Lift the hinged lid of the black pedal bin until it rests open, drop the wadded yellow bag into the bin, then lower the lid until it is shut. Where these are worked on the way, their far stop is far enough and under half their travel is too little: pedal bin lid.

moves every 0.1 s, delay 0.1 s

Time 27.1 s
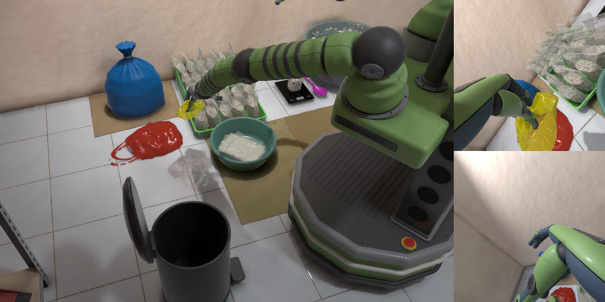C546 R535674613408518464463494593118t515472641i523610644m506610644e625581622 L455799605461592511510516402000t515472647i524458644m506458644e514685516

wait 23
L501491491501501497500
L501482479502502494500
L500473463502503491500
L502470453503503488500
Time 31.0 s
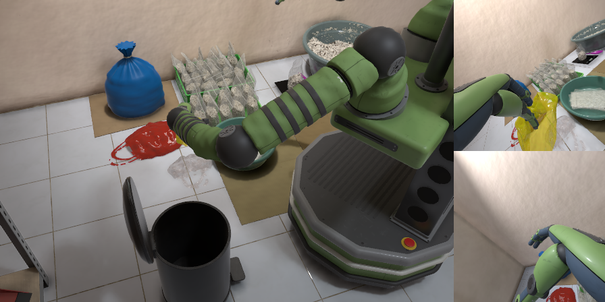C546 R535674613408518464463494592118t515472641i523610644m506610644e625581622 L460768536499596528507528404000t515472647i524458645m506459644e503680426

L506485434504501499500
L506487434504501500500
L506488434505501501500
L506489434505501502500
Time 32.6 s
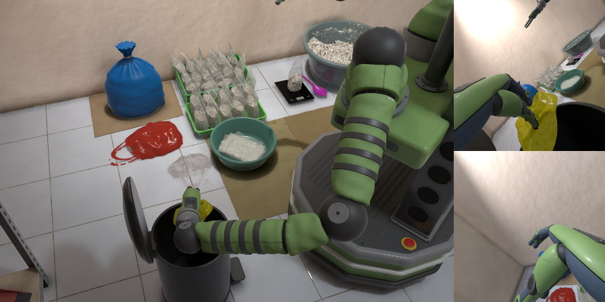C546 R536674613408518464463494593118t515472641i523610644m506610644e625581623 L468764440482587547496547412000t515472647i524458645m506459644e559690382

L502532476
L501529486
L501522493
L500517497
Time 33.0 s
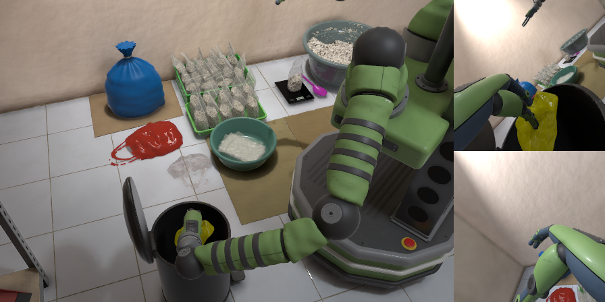C546 R536674613408518464463494593118t515472641i523610644m506610644e625581623 L469776431482587547496547412000t515472647i524458645m506459644e557694386

hold
L500504501
hold
L500500501
hold
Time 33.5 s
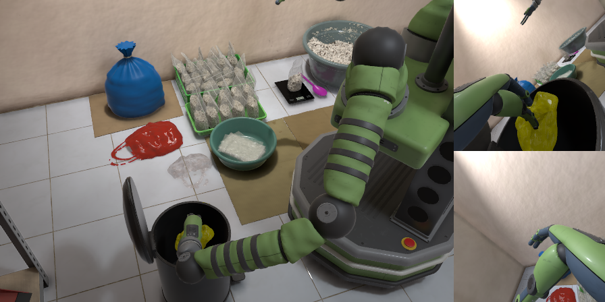C546 R536674613408518464463494593118t515472641i523610644m506610644e625581623 L469779431482587546496547412000t515472647i524458645m506459644e555696387

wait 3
Lt501487500i497507496m500503498
Lt500502501i500491500m501487501
Lt500521499i501469501m501470501
Lt500532497i502462500m500458501
Li500472499m500471499
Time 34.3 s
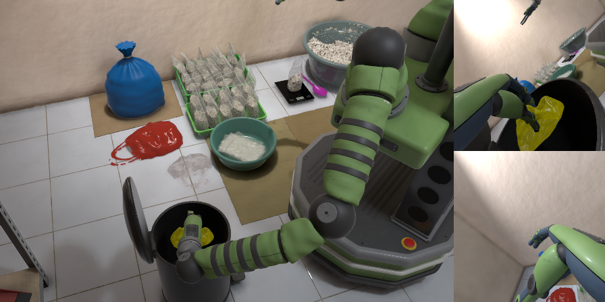C546 R536674613408518464463494593118t515472641i523610644m506610644e625581623 L469779431482587546496546412031t515484647i525438646m506437645e555696387

Li498485498
hold
hold
hold
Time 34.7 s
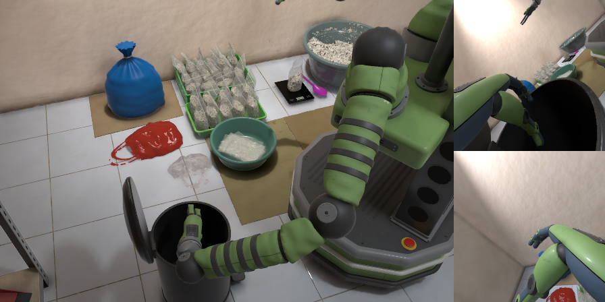C546 R536674613408518464463494593118t515472641i523610644m506610644e625581623 L469779431482587546496546412072t515502644i523416644m506416644e555696387

hold
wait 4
L501490501499504500500t500497500i500503500m500504499
L502479501497508501500t500491501i500509500m500509499e497489493
L503467502495513502500t500488502i500512500m500512500
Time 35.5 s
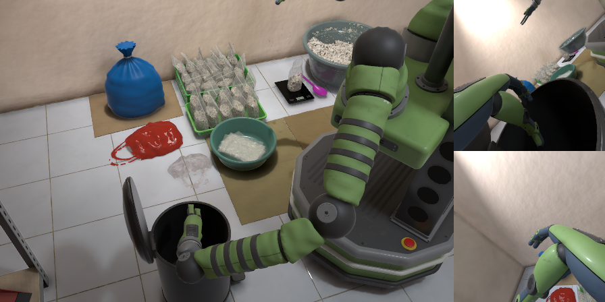C546 R536674613408518464463494593118t515472641i523610644m506610644e625581623 L469779431483587546495546412071t515502645i523416644m506417644e555695387

L503462502493516503500t500489501i500512500m500511500
L502457502492519503500t500497501i500501500m499500500
L501455502491520504500t500492501i500504499m500501499
L500454502491521505500t500499500i500501500m500500501
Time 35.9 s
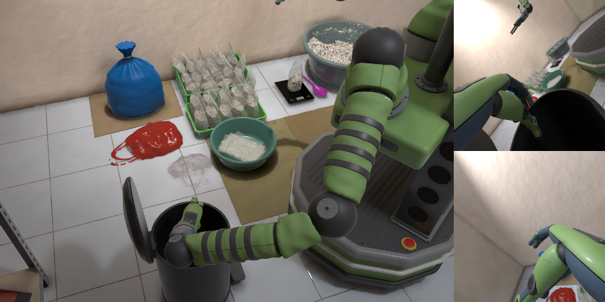C546 R536674613408518464463493593118t515472641i523610644m506610644e625581622 L470766431488590542477539411046t515489646i523429644m506429643e552686382

L499454502490521506500t500495500i500505499m500504500
L496454502490520506500t500501500i500500501m500501501e482463494
L495454501489519506500t500499500i500501500m500501500e481464496
L492454500489519507500t500502500i500500501m500501500
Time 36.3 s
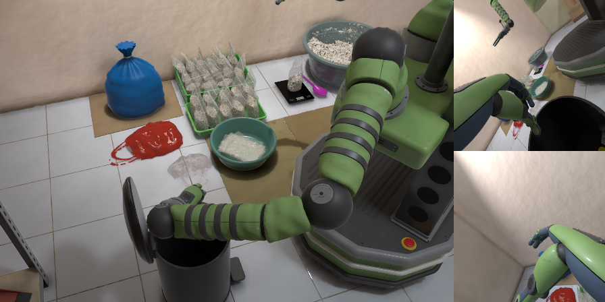C546 R536674613408517464463494593118t515472641i523610644m506610644e625582622 L470749431491594533452525416040t515485647i523431643m506430644e546671378

L491455499488518508500
L488456499488518508500
L487457498487517508500
L483459498487517508500
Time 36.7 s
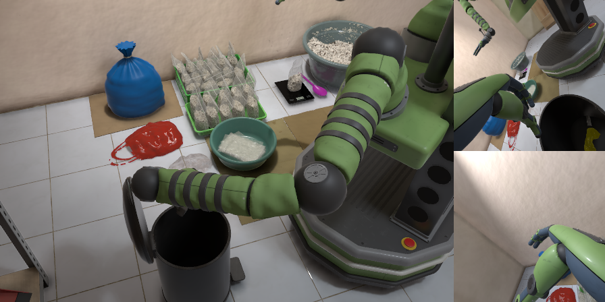C546 R536674613408518464463494593118t515472641i523610644m506610644e625582622 L467733430488597522432508427041t515487647i523431644m506431644e540657377

L481461497486516509500e481467508
L477464496486516509500e481469510
L475467495485515509500
L471471493485515509500
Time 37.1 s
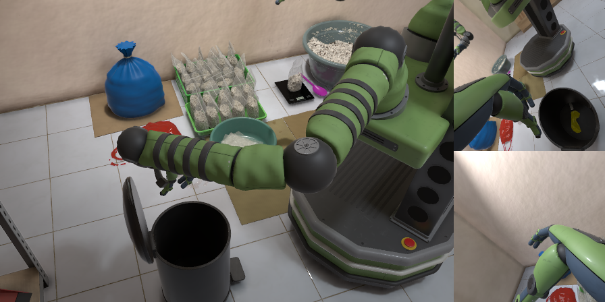C546 R536674613408517464463493593118t515472641i523610644m506610644e625581623 L459719428481598508418489443041t515487647i523431644m506431644e533643380

L469475493484514509500
L468482492484513509500
L468489493485511509500
L468494492489508507500
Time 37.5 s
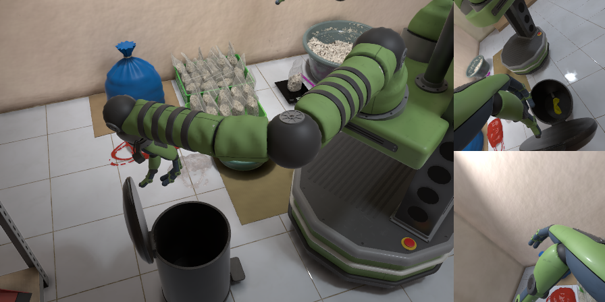C546 R536674613408518464463494593118t515472641i523610644m506610644e626581622 L448710424470595494412470463041t515487647i523431644m506431644e525633386

L470498492494505505500e483502514
L472502492e484510513
L477507493500501501500
L486512496501501501500
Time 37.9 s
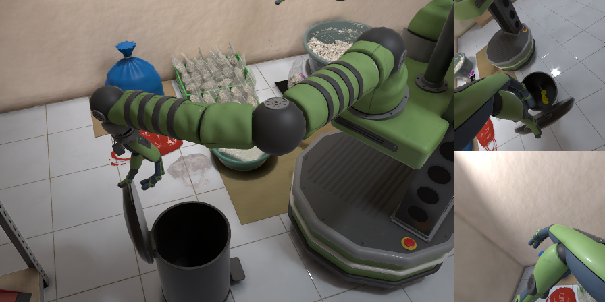C546 R535674613408518464463494593118t515472641i523610644m506610644e625581622 L436708421463592488412461473041t515487647i523431644m506431644e519631391

L495513498
L500509500501500501500
hold
hold
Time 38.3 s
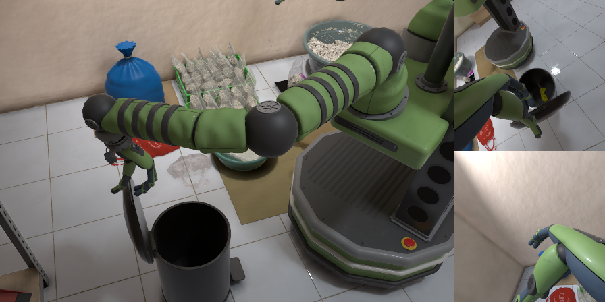C546 R535674613408518464463494593118t515472641i523610644m506610644e626582622 L432712420462592489412460474041t515487647i523431644m506431644e517635393

hold
L505499502499500500500
L511499504
L519498507497500499500
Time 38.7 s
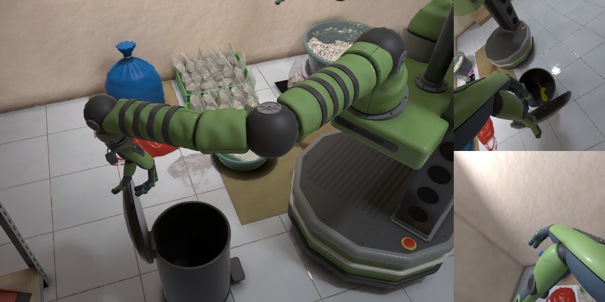C546 R535674613408518464463494593118t515472641i523610644m506610644e626582622 L433713420462592489412460473041t515487647i523431644m506431644e517635393

L525497509497500499500
L533498512495499499500
L540500514495498500500e518490486
L547504517494498501500e520491485
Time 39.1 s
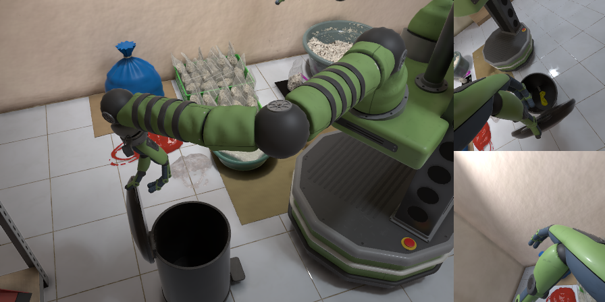C546 R535674613408518464463494593118t515472641i523610644m506610644e626582622 L443712423462591485412459475042t515488647i523431644m506431644e521631389

L552508519494497502500e521492485
L554516520493496503500e519494487
L554523519493495505500t500499499e516499489
L551529518493494507500t500498499e513503491
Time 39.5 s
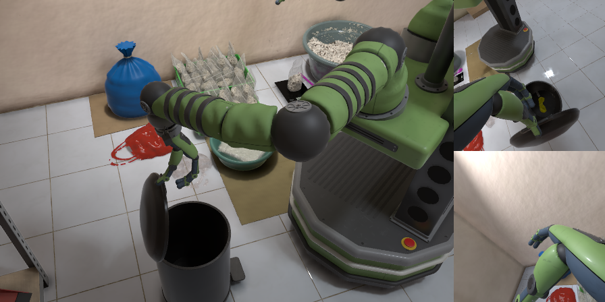C546 R536674613408518464463494593118t515472641i523610644m506610644e625582622 L461716429460588475415454475042t515488647i523431644m506431644e529627384

L550533517493494508500e510508492
L547538517493494510500e506514494
L544541516493493511500t500502500e502523496
L541545515494493513500e499533499
